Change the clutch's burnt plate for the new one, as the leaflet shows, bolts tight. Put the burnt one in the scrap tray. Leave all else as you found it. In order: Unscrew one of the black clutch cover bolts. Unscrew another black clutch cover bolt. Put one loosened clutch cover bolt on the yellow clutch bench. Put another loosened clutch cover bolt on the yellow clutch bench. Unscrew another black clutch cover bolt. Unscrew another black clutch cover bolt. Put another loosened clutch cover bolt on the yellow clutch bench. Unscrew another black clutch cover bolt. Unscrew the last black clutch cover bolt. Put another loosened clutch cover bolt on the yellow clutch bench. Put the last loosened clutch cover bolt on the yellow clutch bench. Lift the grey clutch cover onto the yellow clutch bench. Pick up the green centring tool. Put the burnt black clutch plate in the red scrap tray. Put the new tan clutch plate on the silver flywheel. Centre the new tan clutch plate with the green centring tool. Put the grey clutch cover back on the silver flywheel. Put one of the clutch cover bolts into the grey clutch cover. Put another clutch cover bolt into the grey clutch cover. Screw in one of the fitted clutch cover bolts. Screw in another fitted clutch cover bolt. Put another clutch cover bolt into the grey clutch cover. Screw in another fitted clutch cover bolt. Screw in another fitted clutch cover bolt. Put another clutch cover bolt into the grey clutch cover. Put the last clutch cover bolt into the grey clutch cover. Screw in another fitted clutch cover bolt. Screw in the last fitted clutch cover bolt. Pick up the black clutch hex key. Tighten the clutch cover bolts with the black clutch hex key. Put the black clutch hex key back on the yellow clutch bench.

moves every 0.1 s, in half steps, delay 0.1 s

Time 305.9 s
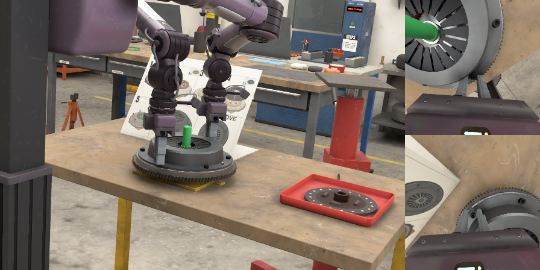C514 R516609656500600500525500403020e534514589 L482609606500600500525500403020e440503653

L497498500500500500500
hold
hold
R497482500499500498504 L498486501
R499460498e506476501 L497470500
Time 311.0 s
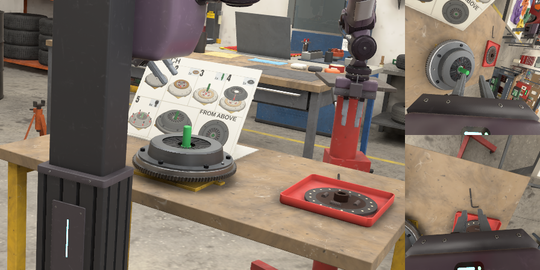C514 R612585647500600500597500477024e589485582 L485563651564571471565429471030e367498661

hold
hold
R496500497
R499516498
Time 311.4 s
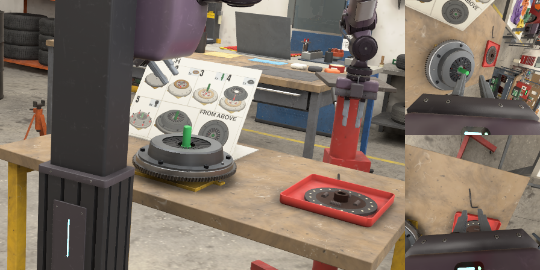C514 R611584647500600500597500477024e589485582 L485563651564571471565429471030e367498660

R499534498
R500562496e494542519
R498586496e494558523
R498592496e488556529
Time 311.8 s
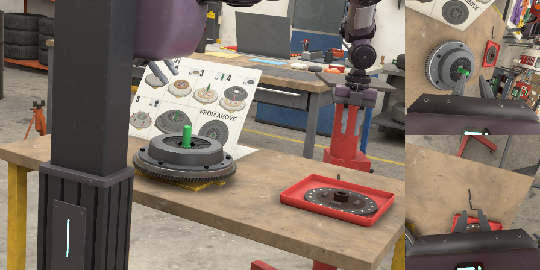C514 R612595647500600499597500477024e589493585 L485563651564571471565429471030e367498660

R500580496
R497558495
R498532496
R499512498
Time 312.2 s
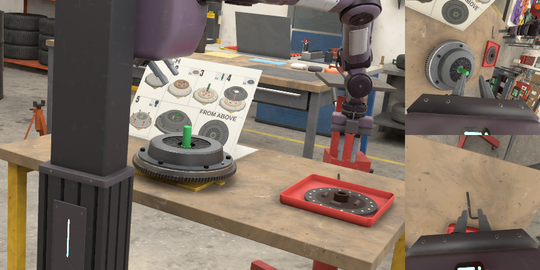C514 R612611646500600499597500477024e587501588 L485563651564571471565429471030e367498661

hold
hold
R494508501
R489520505
